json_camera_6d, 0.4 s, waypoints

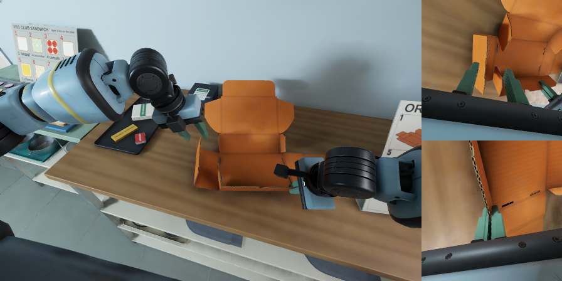R 232 134 491, 0 38 92, 1 -92 38, 2. L -42 -15 493, 35 53 77, 93 -13 -33, 44. Base. Camera 492, 0 -70 -71
{"right": {"position": [0.232, 0.134, 0.491], "rotation": [-1.000, -0.008, 0.006, 0.010, -0.924, 0.382], "gripper": 0.002}, "left": {"position": [-0.042, -0.015, 0.493], "rotation": [0.074, -0.839, 0.539, 0.933, -0.132, -0.334], "gripper": 0.044}, "base": [0.000, 0.000, 0.000]}

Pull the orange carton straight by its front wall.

{"right": {"position": [0.170, 0.157, 0.468], "rotation": [-0.992, -0.088, 0.086, 0.114, -0.917, 0.382], "gripper": 0.000}, "left": {"position": [-0.046, -0.029, 0.513], "rotation": [0.183, -0.820, 0.542, 0.980, 0.109, -0.166], "gripper": 0.044}, "base": [0.000, 0.000, -0.001]}
